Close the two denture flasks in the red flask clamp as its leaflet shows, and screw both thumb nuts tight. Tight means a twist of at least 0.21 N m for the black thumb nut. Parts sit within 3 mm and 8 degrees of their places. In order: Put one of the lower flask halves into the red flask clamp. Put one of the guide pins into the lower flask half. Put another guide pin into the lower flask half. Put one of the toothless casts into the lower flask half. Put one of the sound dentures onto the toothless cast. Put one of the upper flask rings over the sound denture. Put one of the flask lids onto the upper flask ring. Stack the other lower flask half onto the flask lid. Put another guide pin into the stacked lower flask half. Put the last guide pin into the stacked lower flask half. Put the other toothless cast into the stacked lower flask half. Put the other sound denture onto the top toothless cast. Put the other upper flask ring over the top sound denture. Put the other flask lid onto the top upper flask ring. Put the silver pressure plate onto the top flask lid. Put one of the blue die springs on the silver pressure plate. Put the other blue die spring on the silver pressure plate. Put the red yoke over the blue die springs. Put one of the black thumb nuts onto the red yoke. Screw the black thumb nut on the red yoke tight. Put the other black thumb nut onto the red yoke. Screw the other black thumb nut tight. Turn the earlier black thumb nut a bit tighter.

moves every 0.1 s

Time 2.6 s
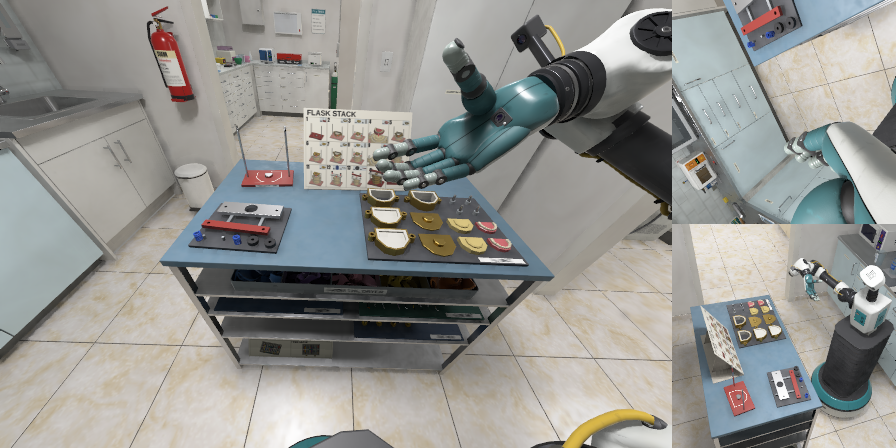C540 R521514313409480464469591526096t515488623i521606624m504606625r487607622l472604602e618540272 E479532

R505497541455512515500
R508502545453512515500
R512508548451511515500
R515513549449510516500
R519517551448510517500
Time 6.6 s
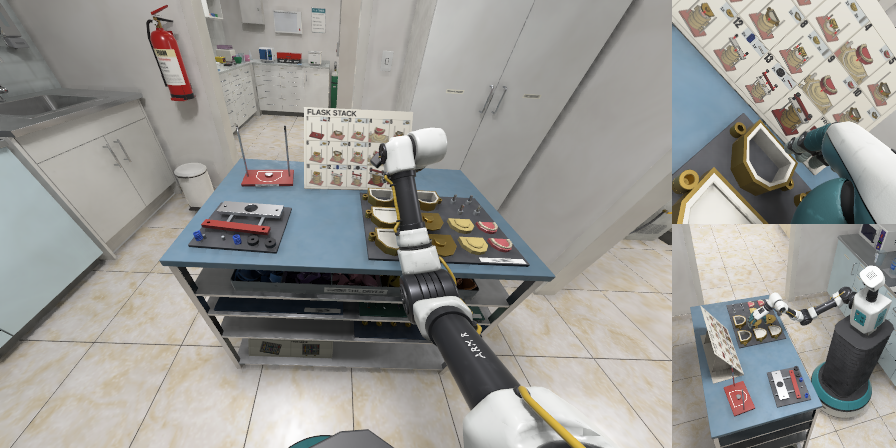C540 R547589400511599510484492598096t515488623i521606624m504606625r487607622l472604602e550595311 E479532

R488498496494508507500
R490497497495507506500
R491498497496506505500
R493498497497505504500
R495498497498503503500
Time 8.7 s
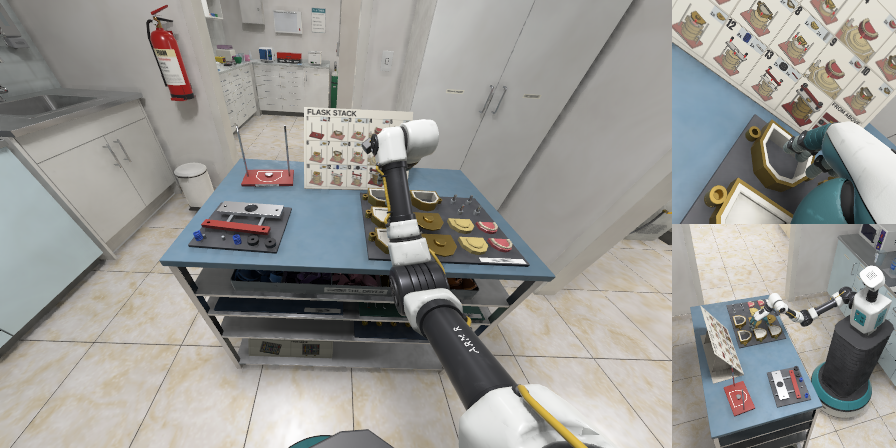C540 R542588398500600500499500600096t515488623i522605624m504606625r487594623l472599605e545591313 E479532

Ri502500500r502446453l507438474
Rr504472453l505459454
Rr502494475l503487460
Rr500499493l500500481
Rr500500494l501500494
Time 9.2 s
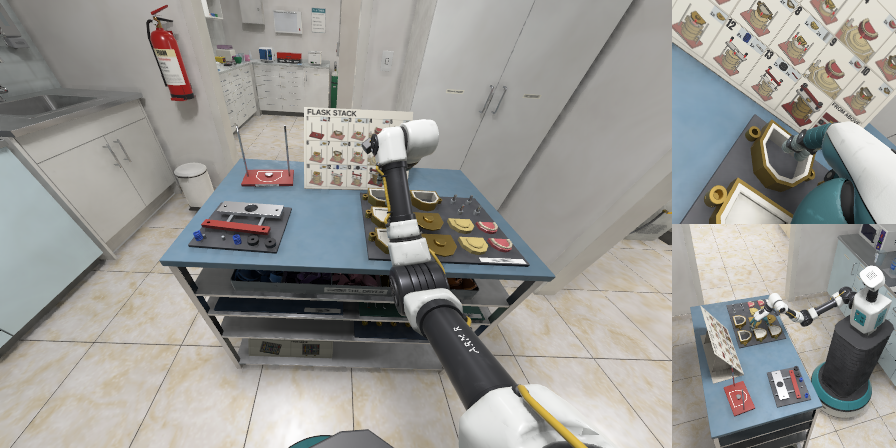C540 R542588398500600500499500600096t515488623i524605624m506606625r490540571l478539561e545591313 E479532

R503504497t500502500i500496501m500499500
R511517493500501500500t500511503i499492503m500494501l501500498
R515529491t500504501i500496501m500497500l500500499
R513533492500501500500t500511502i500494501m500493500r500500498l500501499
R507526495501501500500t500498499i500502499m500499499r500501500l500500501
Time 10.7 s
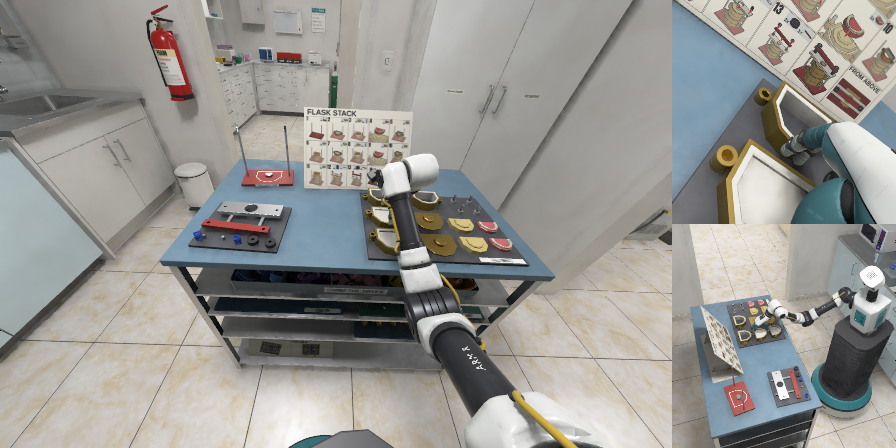C540 R548605395500600499501501600094t515493624i524601625m506601625r490540566l479539560e553602306 E479532

R499509499
R499509498
R500507499
R500503499
Rm501501500
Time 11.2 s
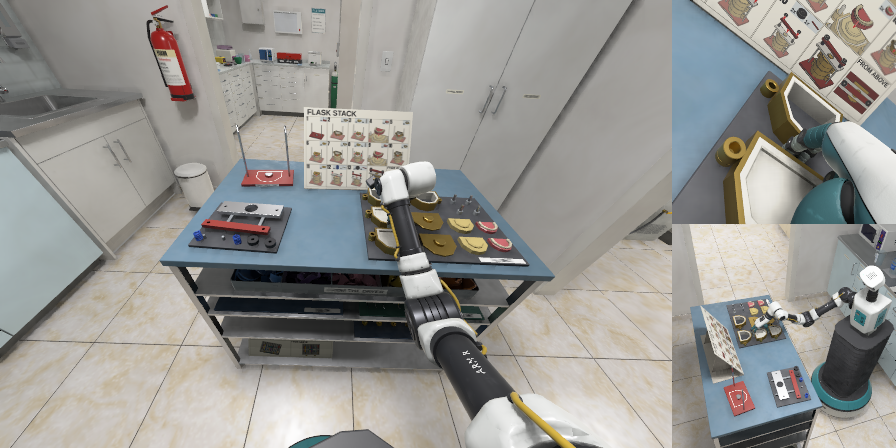C540 R548610395500600500501500600094t515492624i524601625m506601625r490540566l479539560e554605304 E479532

hold
Rm501501501
R499498499t500499500i500494500m500495500
Rt500499500
Ri500495500
Rt500504501i500498500
Rt500518503i500493501m500493500r500500498l500500498
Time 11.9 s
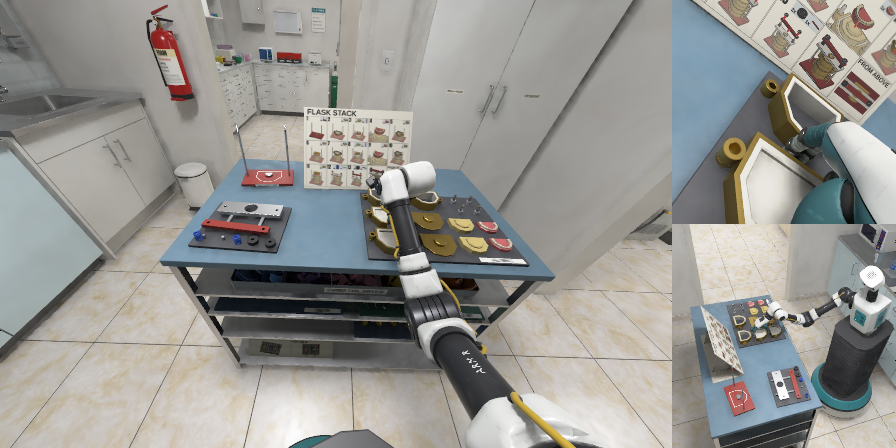C540 R547610395500600499501501600090t515492624i523596625m506597625r490540566l479539560e553604304 E479532

Rt500530504i499486502m500486500r500500497l501500497
Rt501534502i499482501m500483499r500500497
Ri499481501m500482499r500500497l501501497
Rt499532501r500500497
Rr500500497l500500498
R499493499r500500497l500500498
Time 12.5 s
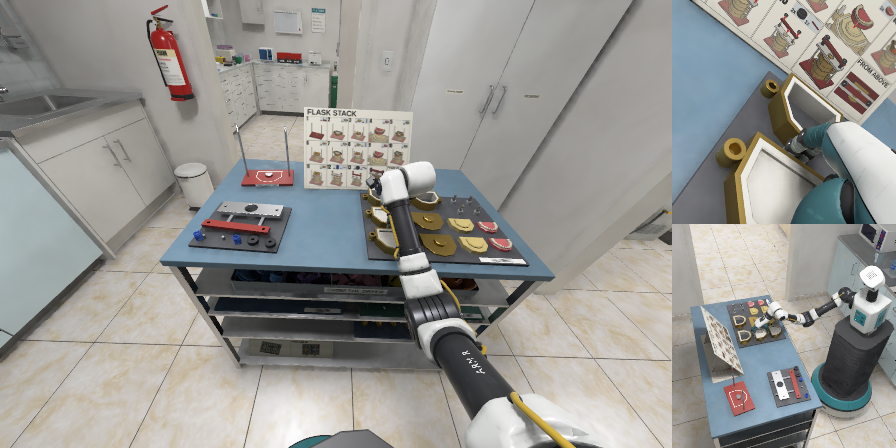C540 R547610395500600500501500600085t516496625i523595625m506596625r490540561l479540555e554605304 E479532

R498482499500501500500
R495471500500505500500m500482499r500501497l500501498
R490463502501509499500
R487465502501511499500
R488473502500510500500t501530501m499481498r499501499l500501499
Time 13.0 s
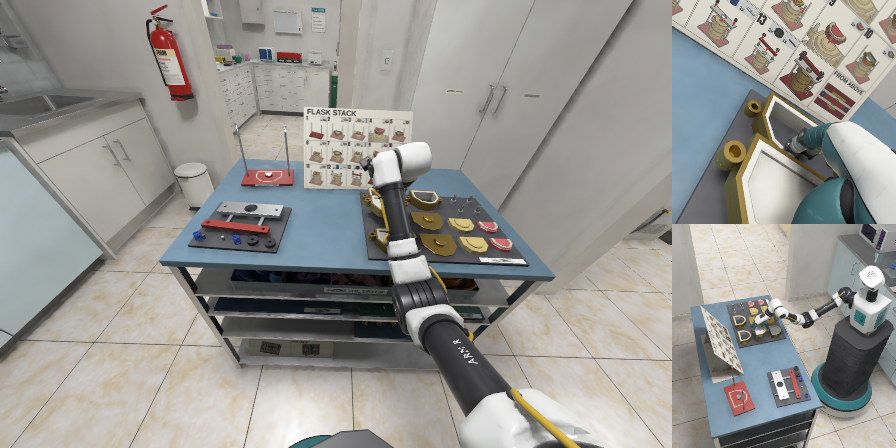C540 R544598396500600500513500599084t514497625i524595626m507596625r490541557l479541552e545598309 E479532

R492483501500508500500
hold
Rt502530501r500501499l500500499
hold
hold
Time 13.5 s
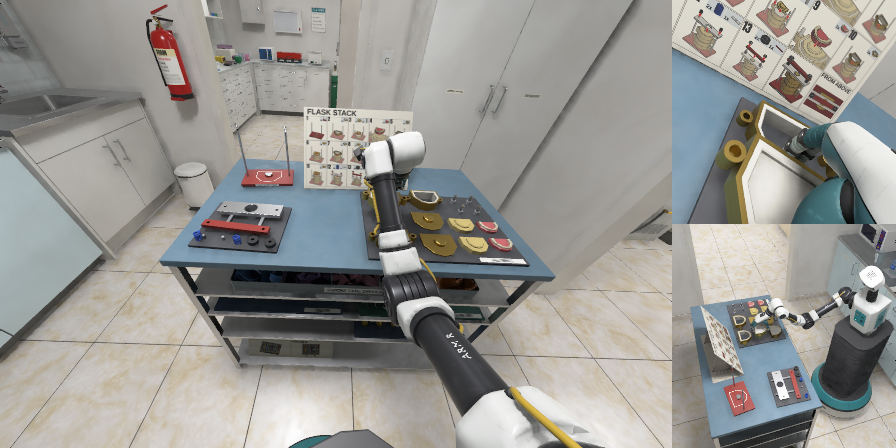C540 R542594396500600499520501598084t515497625i524595626m506596625r490542556l478541551e541596311 E479532

B502499503
B507496512
B515493527
B523489541
B530486553
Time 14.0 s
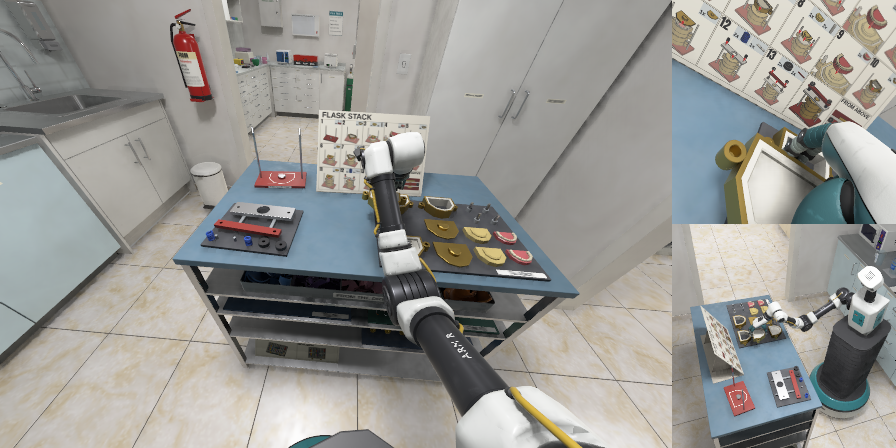C540 R542594397500600500520500598084t515497625i523595626m506596625r490542556l478541551e541596312 E479532

B536483562
B539482568
B540482571
B540482571
B538483567
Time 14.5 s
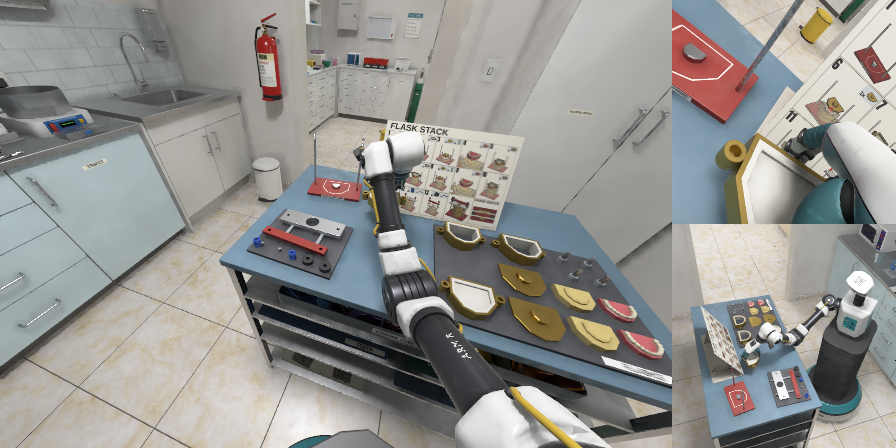C540 R542595397500600499520501598084t515497625i523595626m506596625r490542556l478541551e538595314 E479532

B534485559
B528487549
B520490537
B512494523
Rt499530502m500482499r500501499
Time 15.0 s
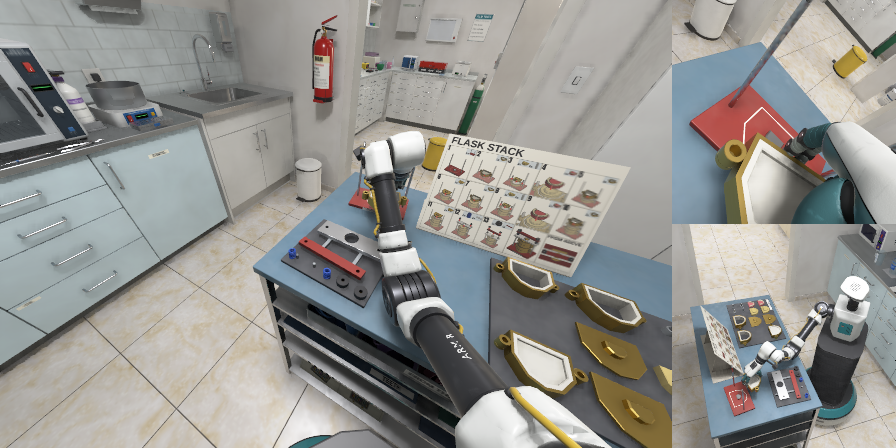C540 R542595395500600499520501598084t516497625i524595626m506596625r490542556l478541551e541596309 E479532

hold
hold
hold
hold
hold
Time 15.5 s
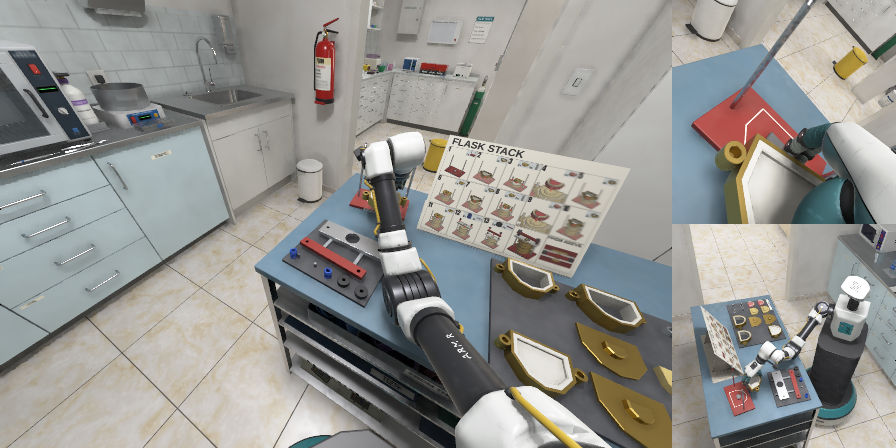C540 R542595397500600499520501598084t514496625i524594626m507596626r490543556l478541551e541596311 E479532

Rt502530501
hold
hold
hold
E496501
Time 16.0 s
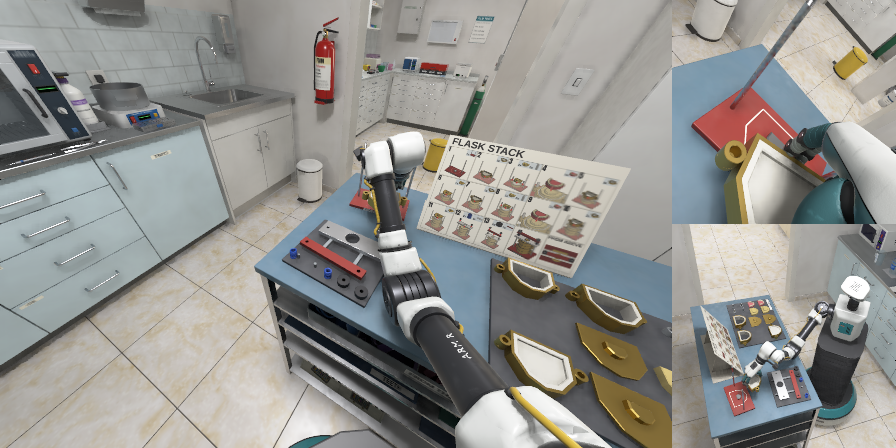C540 R542594397500600500520500598083t515497625i524594626m506595626r490543556l478541551e541596311 E479532

E476505
E445511
E416517
E402519
E411518
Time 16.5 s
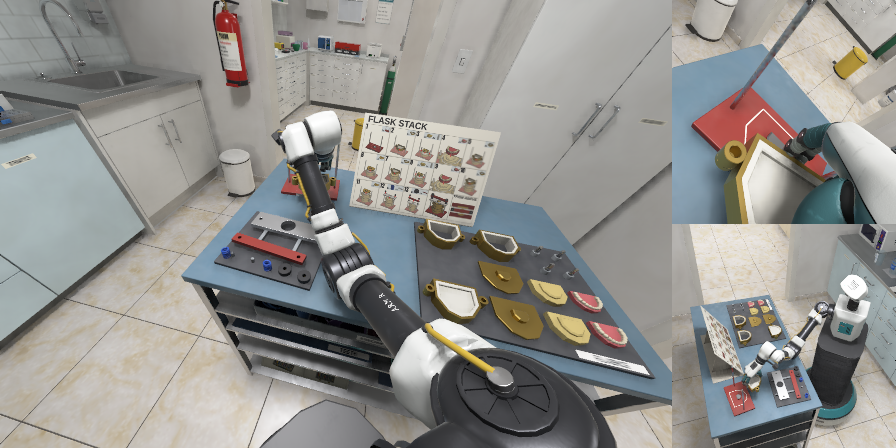C542 R481594401500600500485500599084t515496625i524594626m506595626r490543556l478541551e510595320 E459536

E438512
hold
hold
hold
hold
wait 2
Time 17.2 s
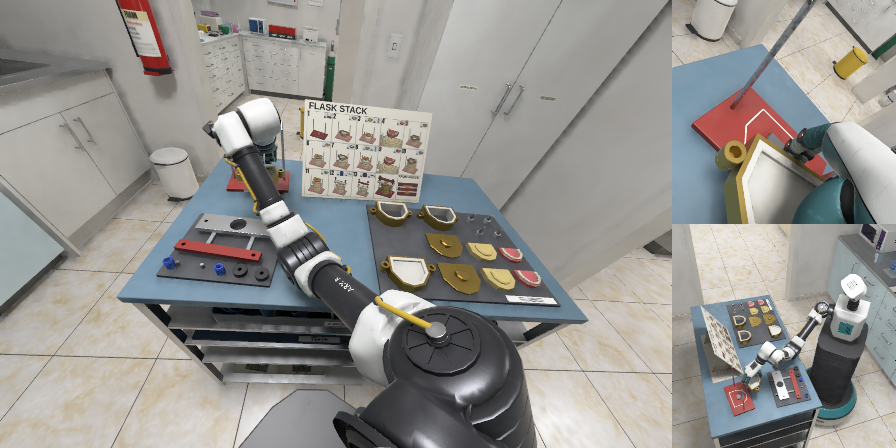C543 R454593397500600500469500595084t515496625i524594626m506595626r490543556l478541551e495594321 E449538

R495502512501504500500
R489507527501508499500
R486510533501510499500
R486510532501510499500
R488509529502509499500
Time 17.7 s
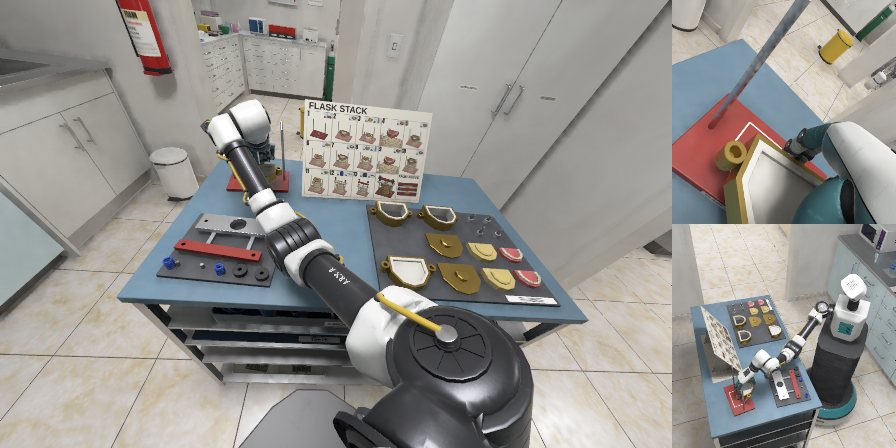C543 R448599410502600499482501598084t515496625i524594626m507595626r490543555l478541551e489584323 E449538

R491505523502507499500
R493503518502506500500
R494502515502505500500
R496501508
R498497501501501500500
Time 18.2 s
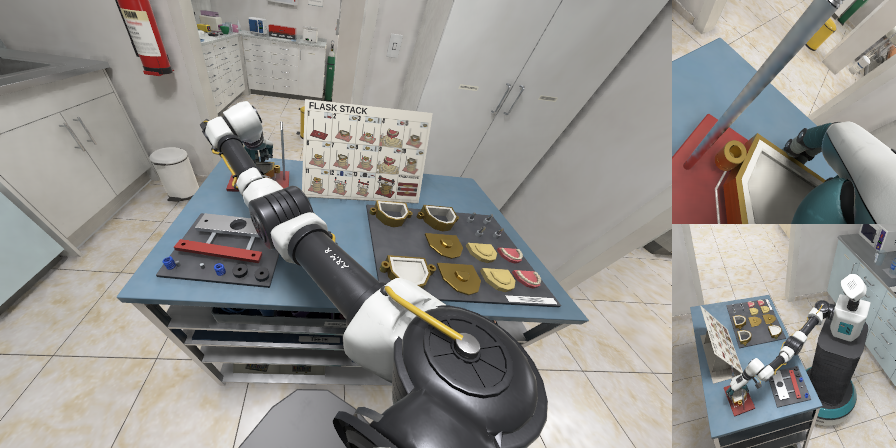C543 R445603420503600500492500600084t515496625i524594626m507595626r490543555l478541551e483568325 E449538

R500496498
hold
R501497497
R502501497
R502506497
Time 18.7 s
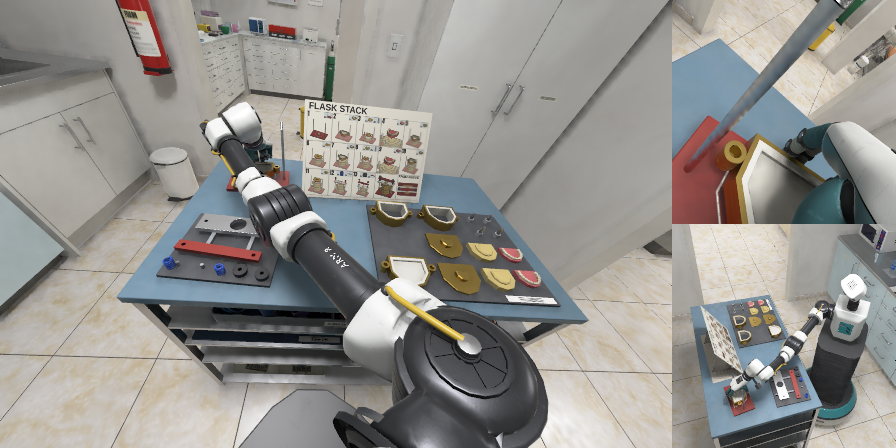C543 R444604421503600501493499600084t515496625i524594626m507595626r490543555l478541551e483568325 E449538

R502508497
R501507497
R501502498
hold
hold
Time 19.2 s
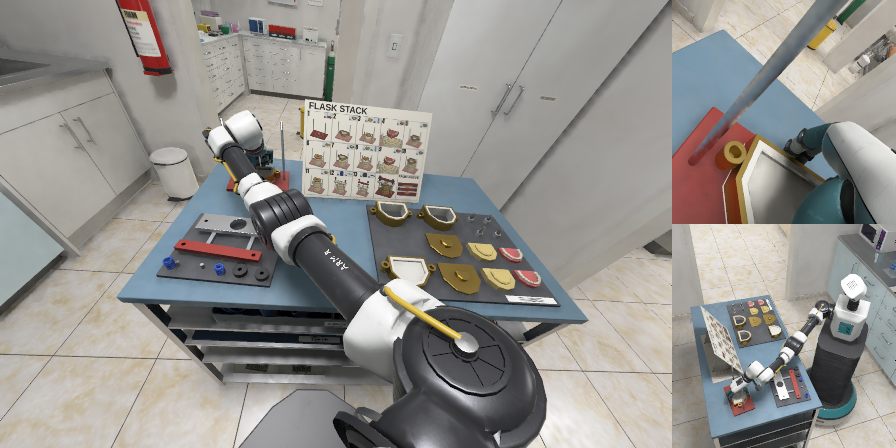C543 R444608421503600501493499600084t515496625i524594626m506595626r490543555l478541551e483570325 E449538

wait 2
R501498497t500516502i499491501m500491500
Rt500501500i500499500m500499500
Rt500498500i500502500m500502500
Rt500497500i500504500m500504500
Rt500497499i500504500m500504500
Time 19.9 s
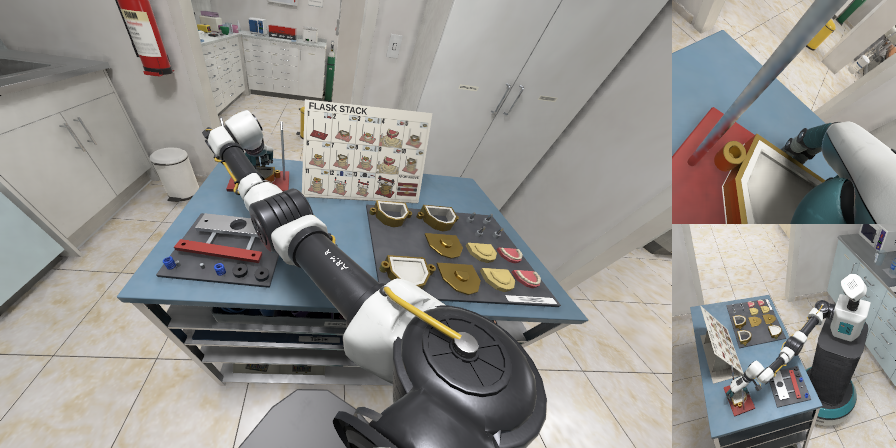C543 R444608421503600501493499600092t515491624i524598626m507598626r490543555l478541551e483570325 E449538

Rm500503500
hold
Ri500503500m500503500r500499501l500500501
Rt500500501i500503500r500498504l500499504
Rr500497505l501497504
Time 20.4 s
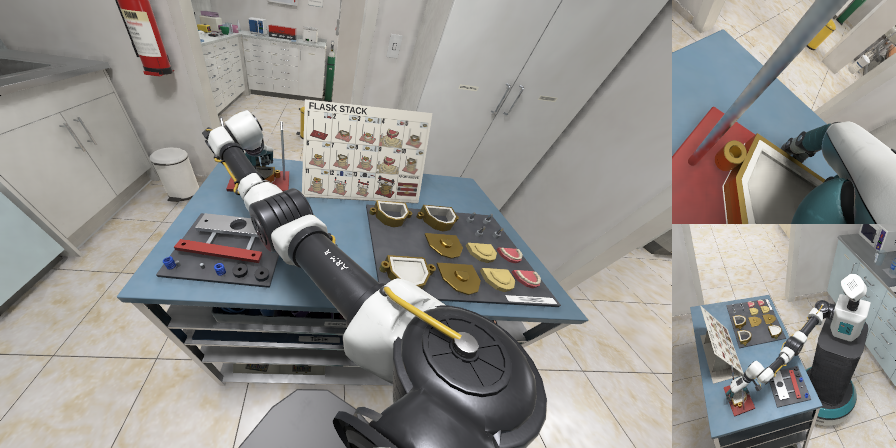C543 R444608421503600501493499600096t515490624i524603625m507602626r490541558l478541553e483570325 E449538

Ri500501499m500501499r500499506l501498505
Rt500501500r500500503l500500503
R501494498r500500502l500501503
R501485498r500500502l501500502
R501477497r500500502l501500501
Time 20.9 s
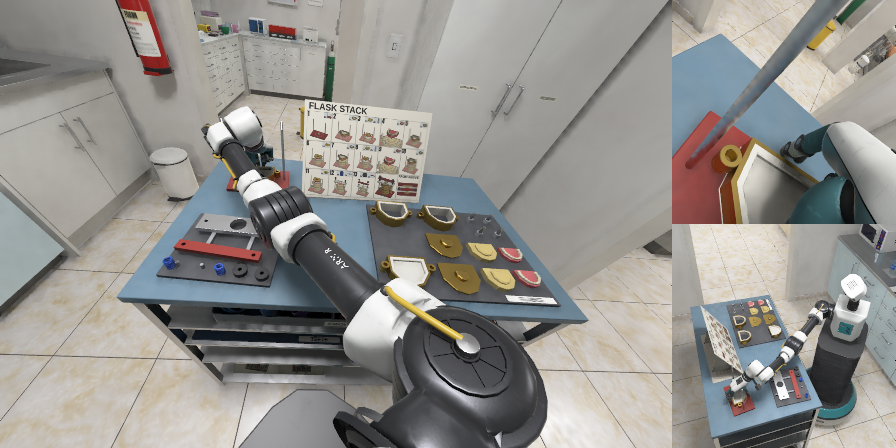C543 R444604421503600501493499600096t515491623i523599626m507603625r490540564l479539558e483569325 E449538

R501475497r500500502l501500501
R501481497r500500502l500500501
R501489498t500499500
hold
hold
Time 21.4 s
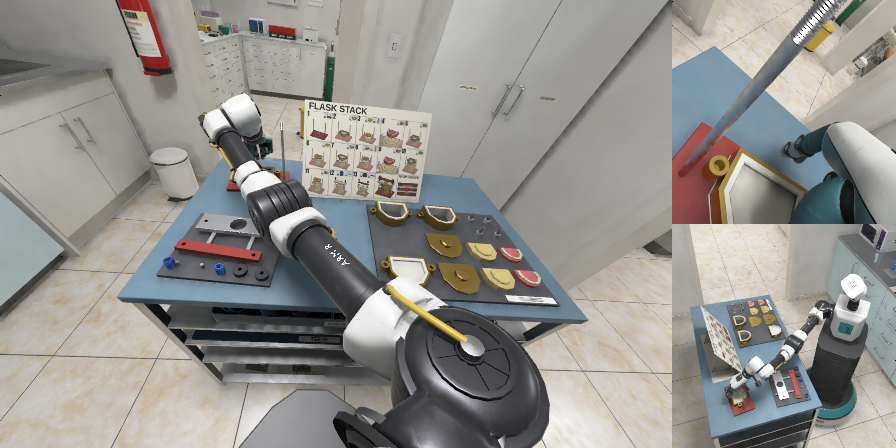C543 R444599421503600501493499600096t515490624i523599626m507603625r490540566l479539559e483565326 E449538

hold
R501497497
hold
R501498496
hold
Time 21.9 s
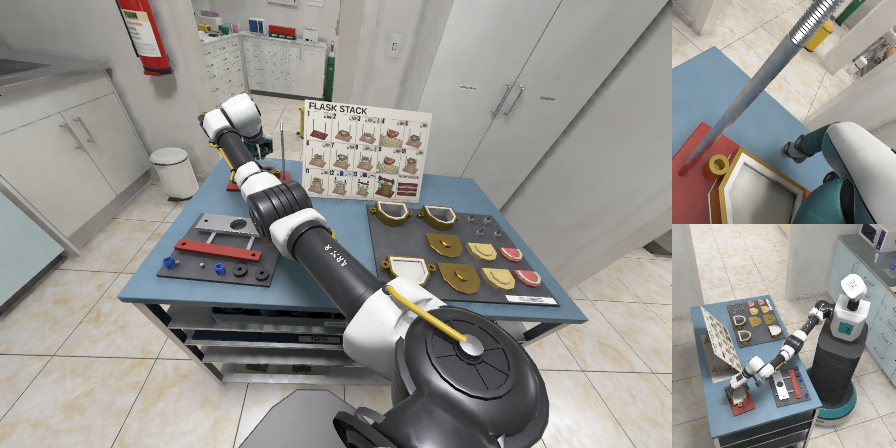C543 R445598420503600501493499600096t515490623i523599626m507603625r490540566l479539559e483566326 E449538

hold
R501498498
hold
Ri499505498m499496500
Ri496505498m498473495
Rt500499500i494506498m498449476
Rt500498500i494506498m500451458
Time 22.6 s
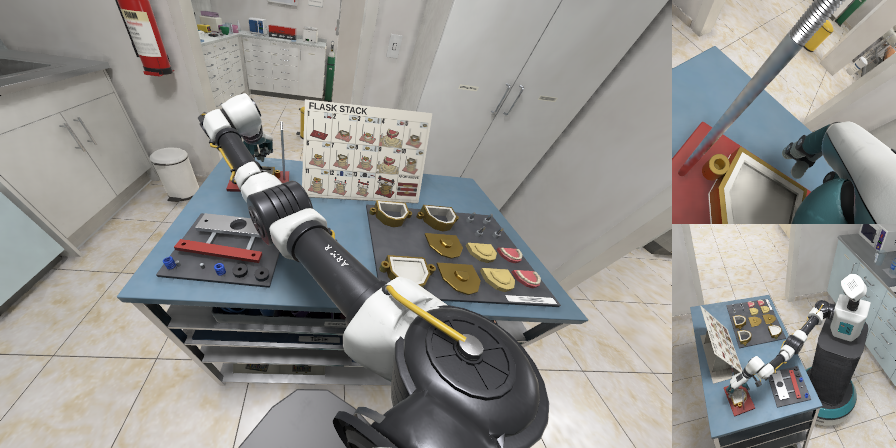C543 R445598421503600501493499600082t515489623i519601626m503572618r490540566l479539559e483566326 E449538

Ri496505498m503472458
Rm502491474
hold
hold
R501485496t500508501i499496501
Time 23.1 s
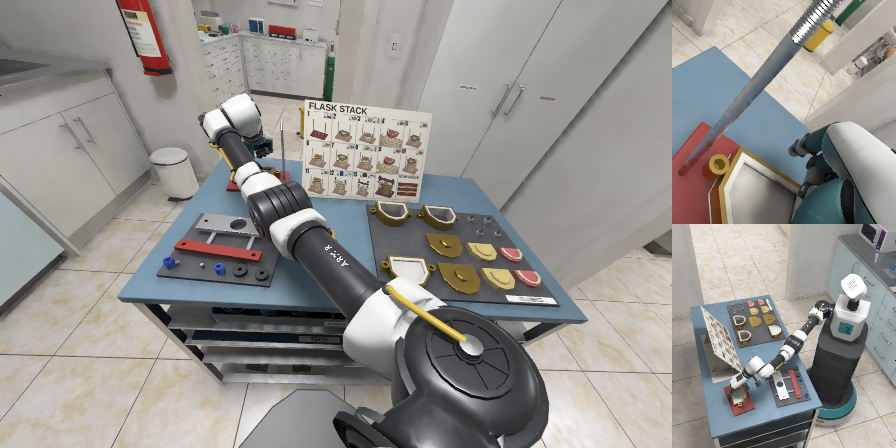C543 R445598421503600501493499600072t515488623i516606624m507544575r490540566l479539559e483566326 E449538

R501474493t500516502i499488502
R502473483t500515501i500488501
R504480474t500512500i500487500
R504480469t500510500i500489500
R504474467t500513500i500488500
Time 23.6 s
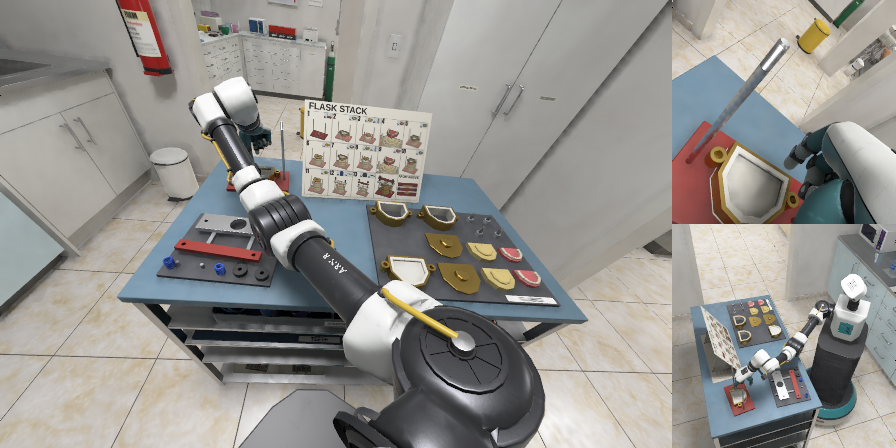C543 R446587411502600502493499600043t515508625i515587625m507543575r490540566l479539559e483574324 E449538

R504463471t500512500i500488500
R503452478t500510500i500488500
R502445487t500508500i500488500
R501443492t500509500i500488500
R503444496500499499500t500503500i500494500
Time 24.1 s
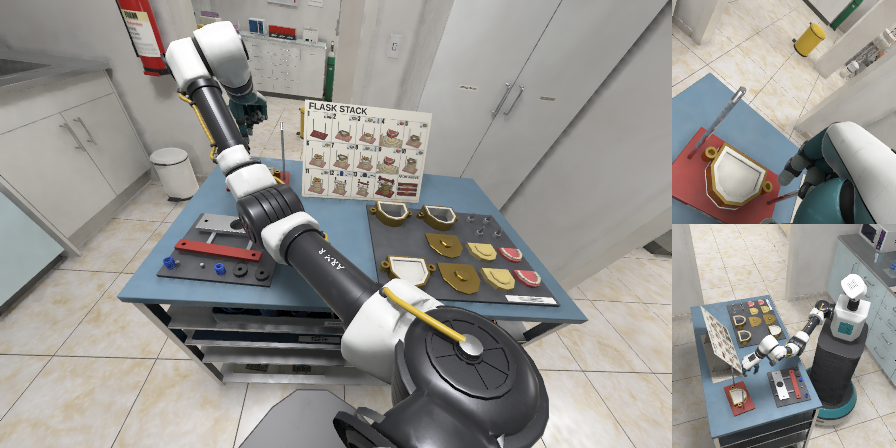C543 R447563402503600501493499600017t515524625i515568626m507543575r490540566l479539559e479564323 E449538

R506446498500498498500t500505500i500496500
R513456499500497496500t500504499i500496499
R521468500501496494500t500503500i500499500
R531486502502493491500
R540500504502491488500i500501500
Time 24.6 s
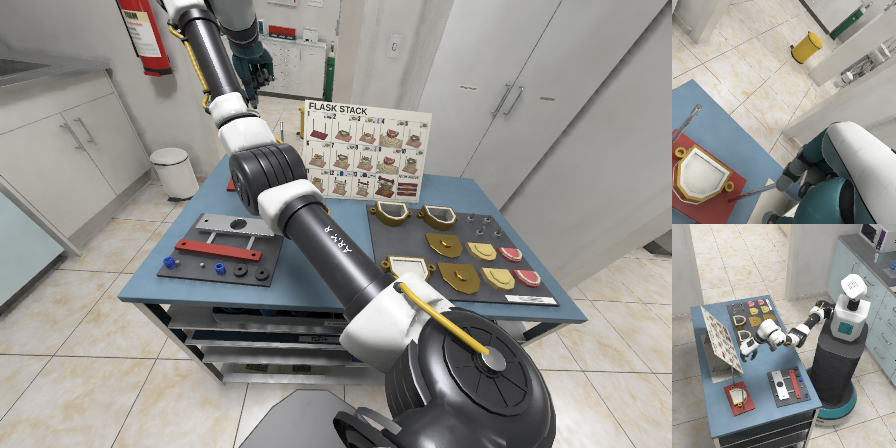C543 R456543403512599503485499599010t515529625i515564625m507543575r490540566l479539559e480549326 E449538

R545513504502491487500
R546519503503491487500
R547523503503490486500
R547524503504490486500
R546524503505490487500
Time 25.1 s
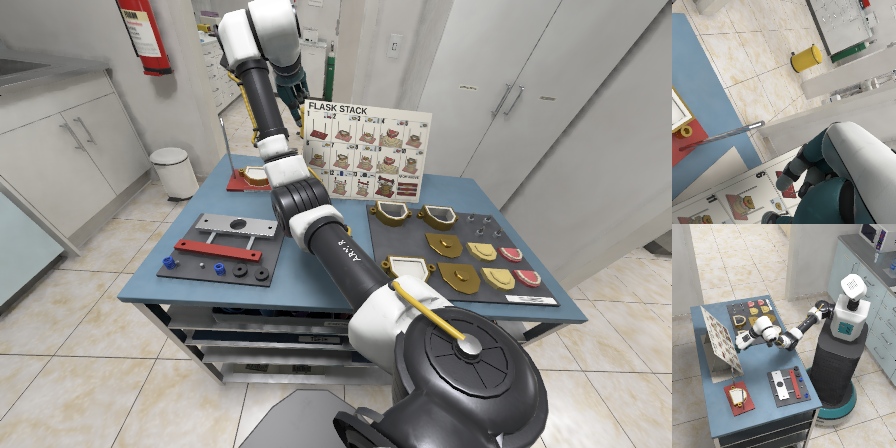C543 R480553406533594512469499595010t515529625i515564625m507543575r490540566l479539559e493569332 E449538

R546525502505490487500
R547525503505491487500
R547525503505491487500
R546523503506491488500
R544522502506491489500
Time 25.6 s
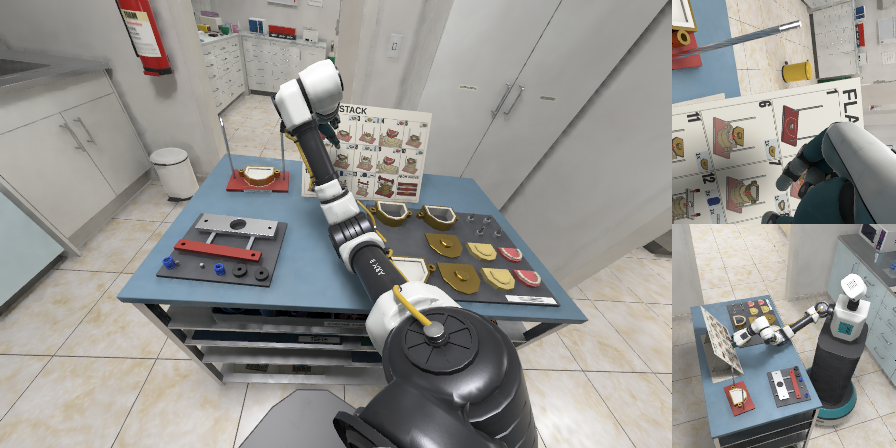C543 R508568409552580530450499587010t515529625i515564625m507543575r490540566l479539559e524589334 E449538

R538519501505492491500
R532516501505494493500
R520509500503496495500
R507503499
R500499499500499500500
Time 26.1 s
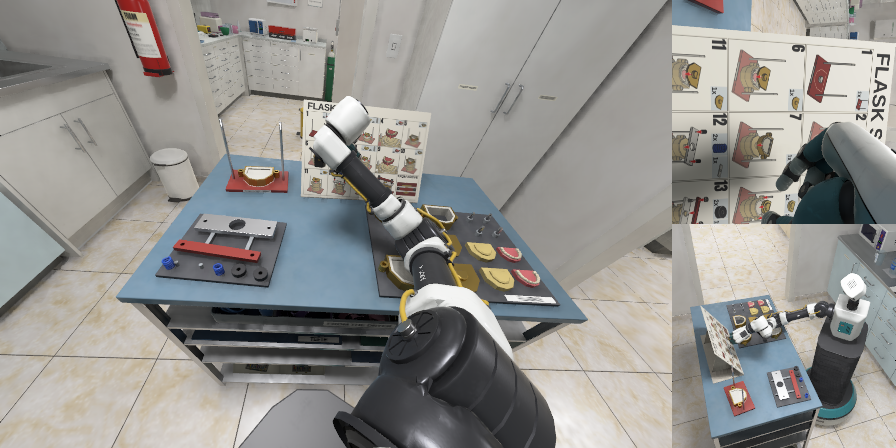C543 R522576411558570541442500581010t515529625i515564625m507543575r490540566l479539559e558586331 E449538

hold
R500498499
hold
hold
hold
Re501498498
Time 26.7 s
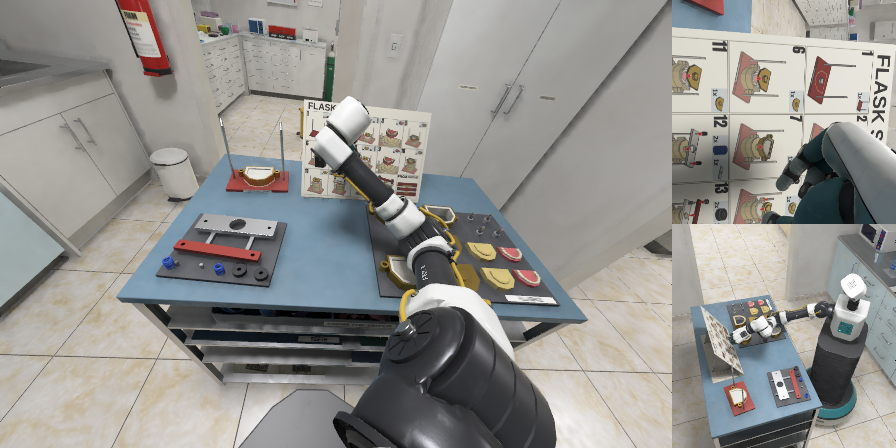C543 R522576411557571541441500581010t515529625i515564625m507543575r490540566l479539559e560585331 E449538

R500499498e501497497
R500499498e501496496
Re501496495
Re501494494
Re501494493
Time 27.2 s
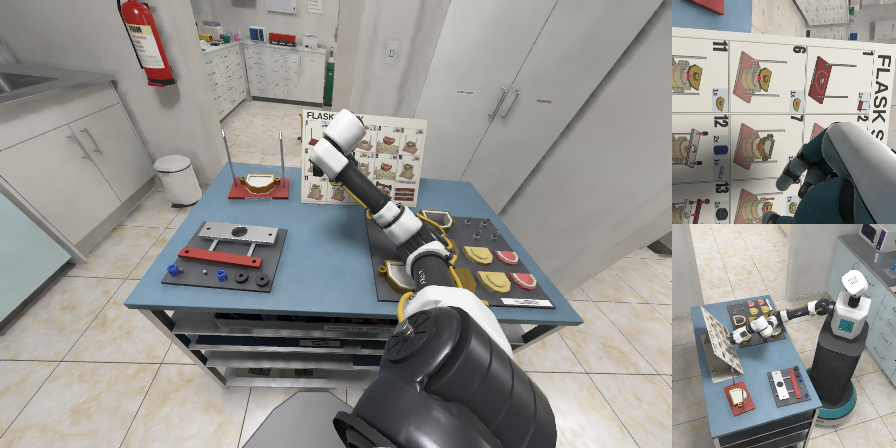C542 R519582412557571541441500581010t515529625i515564625m507543575r490540566l479539559e558588330 E449538

Re500493493
Re500493493
Re500492492
Re500491491
Re500490490
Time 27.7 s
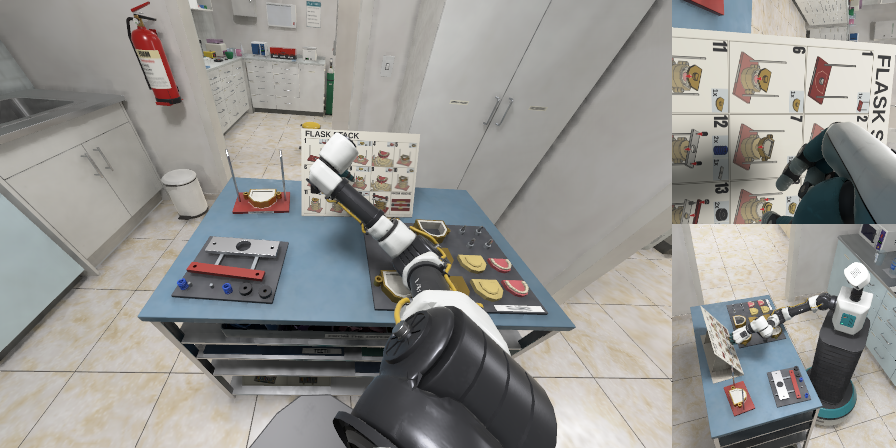C541 R515592415557571542441500581010t515529625i515564625m507543575r490540566l479539559e553595329 E449538

Re499490490
Re499490491
Re499490491
Re499489491
Re499488491
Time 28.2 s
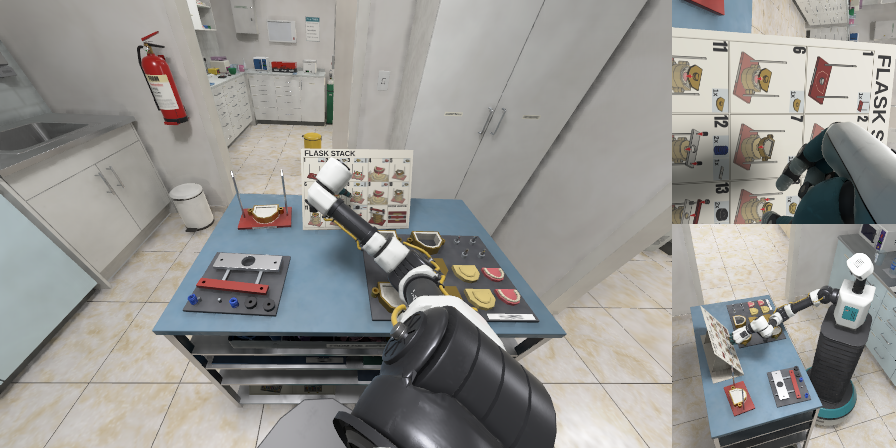C540 R512605418557571542441500581010t515529625i515564625m507543575r490540566l479539559e549602327 E449538

Re499488491
Re499488491
Re499487492
Re499487492
Re498487492
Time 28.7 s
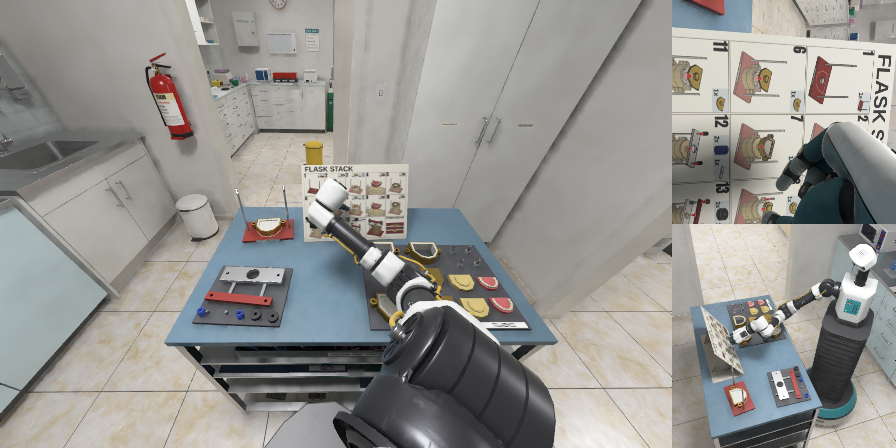C539 R509617420557571542441500581010t515529625i515564625m507543575r490540566l479539559e545608325 E449538

R500498499e498486492
Re498486492
Re498486493
Re498486493
Re498488495
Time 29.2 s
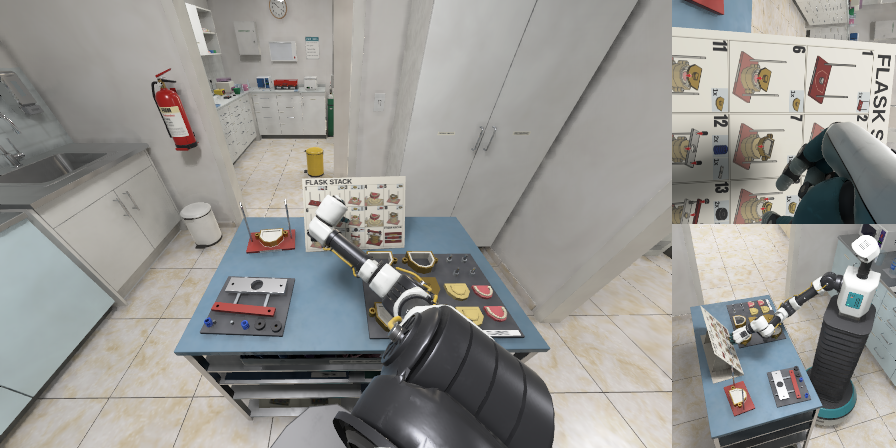C538 R508628422557571542441500581010t515529625i515564625m507543575r490540566l479539559e542612322 E449538

Re499490496
Re499493497
R500497499e499493499
Re499494499
hold
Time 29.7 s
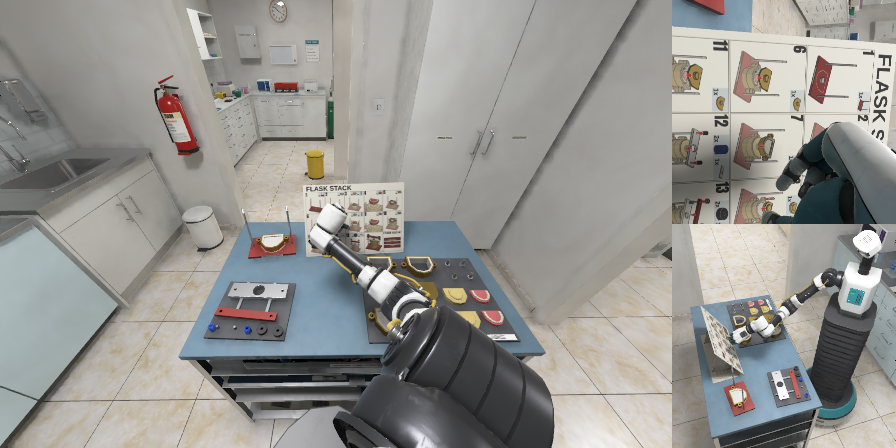C538 R507634422557571542441500581010t515529625i515564625m507543575r490540566l479539559e540614320 E449538

R499497498
hold
hold
hold
hold
R500497499 B500499494
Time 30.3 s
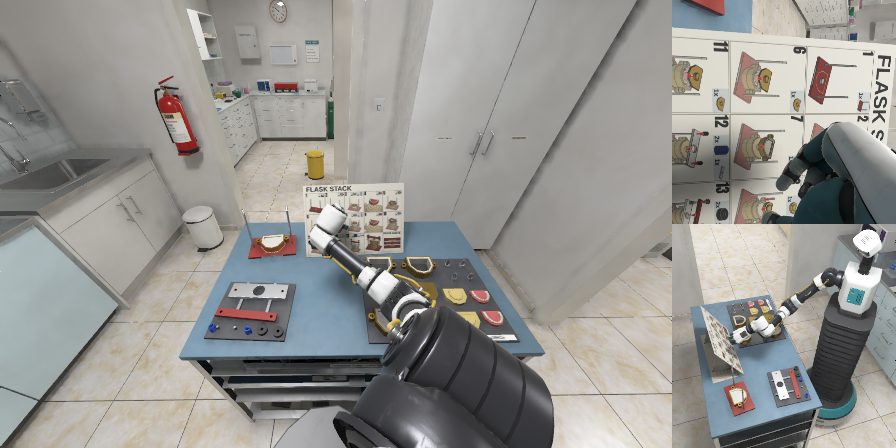C538 R507635422557571542441500581010t515529625i515564625m507543575r490540566l479539559e540615320 E449538

B501497483
B501495468
B501493455
B502491444
B502490435
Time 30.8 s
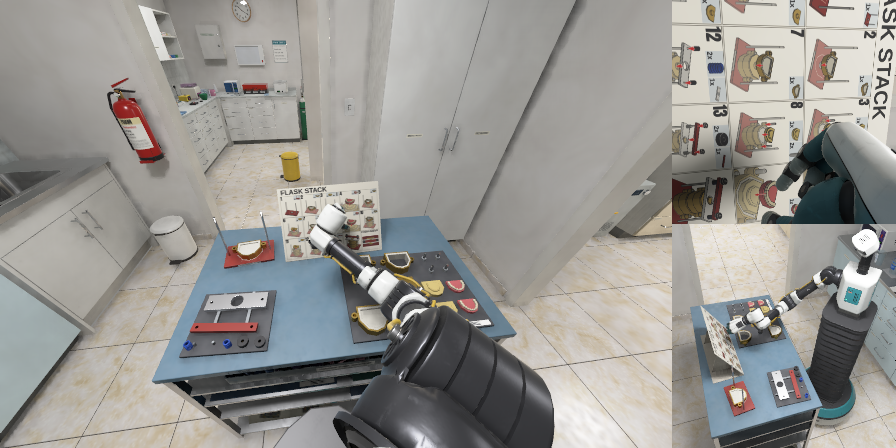C538 R507634422557571542441500581010t515529625i515564625m507543575r490540566l479539559e541614320 E449538

B502489430
B502489428
B502489428
B502489433
B502490439
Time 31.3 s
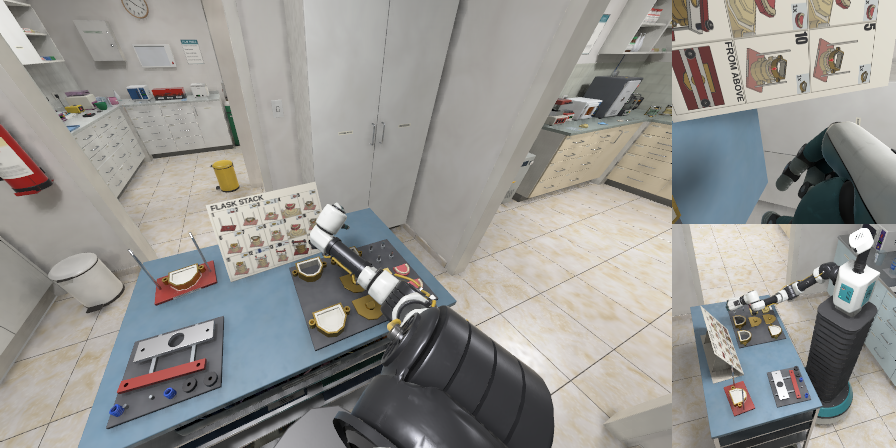C538 R507634422557571542441500581010t515529625i515564625m507543575r490540566l479539559e540614320 E449538

B501492449
B501494460
B501496474
B500498488
hold
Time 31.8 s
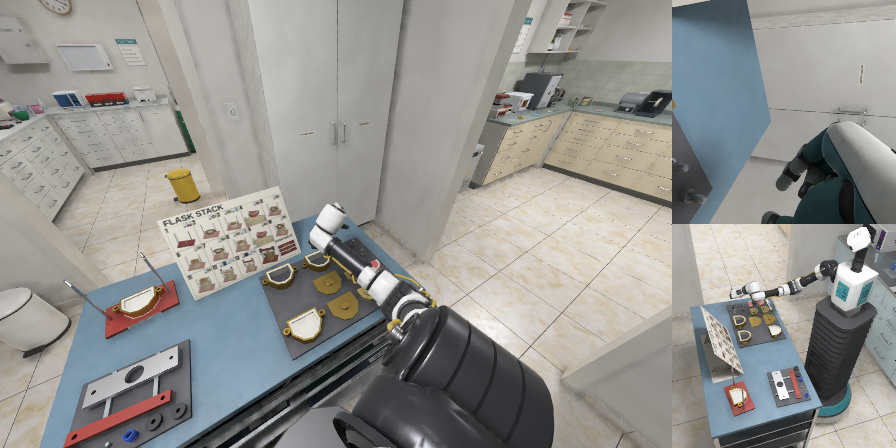C538 R507634422557571542441500581010t515529625i515564625m507543575r490540566l479539559e540614320 E449538

hold
hold
hold
hold
R499512500
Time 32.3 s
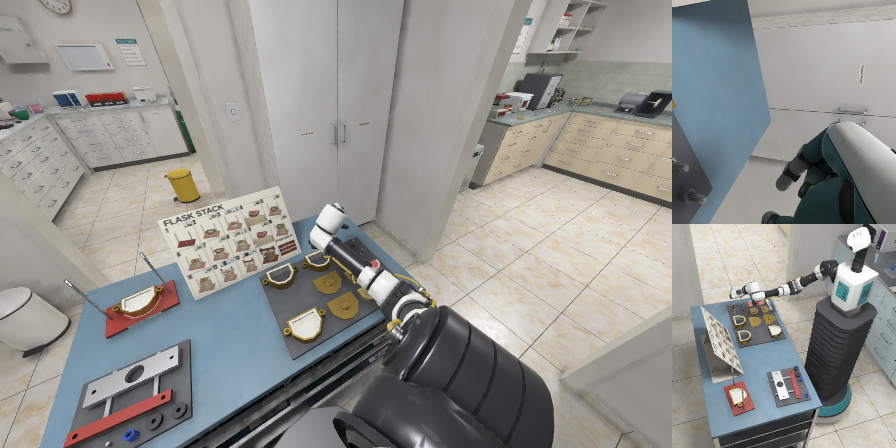C538 R507635422557571542441500581010t515529625i515564625m507543575r490540566l479539559e540614320 E449538

R497527500
R495539500
R495544501
R496543501
R497537500
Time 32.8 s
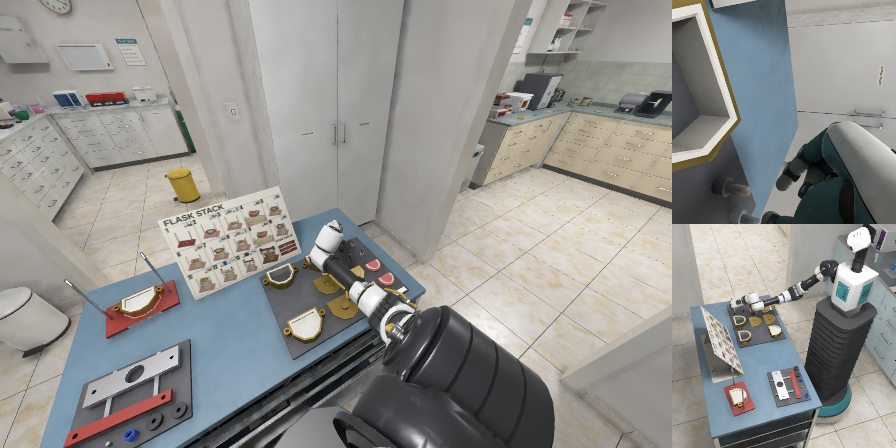C538 R505657423557571541441500581010t515529625i515564625m507543575r490540566l479539559e533620315 E449538

R499527499
R500517499
R500508498
hold
R500498499
hold
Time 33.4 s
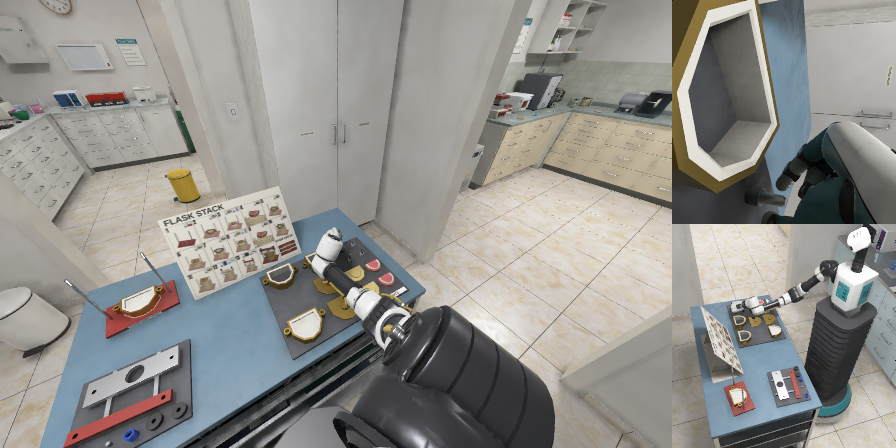C538 R505664423557571542441500581010t515529625i515564625m507543575r490540566l479539559e530621314 E449538

Rt500507499i500496500
hold
Ri500496500
Rt500504500i500496500
Ri501496500
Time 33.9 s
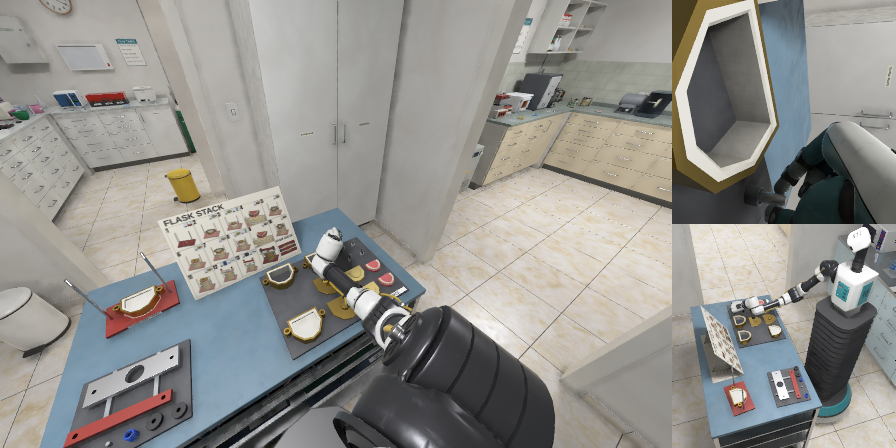C538 R505664423557571542441500581001t515536624i516560625m507543575r490540566l479539559e530621314 E449538

Rt500503500i501495500
Rt500502499i500497499
Rt501506498i501494498m500500498r500500499l500500499
Rt501511496i501490496m500500497r500500497l501500497
Rm500500497
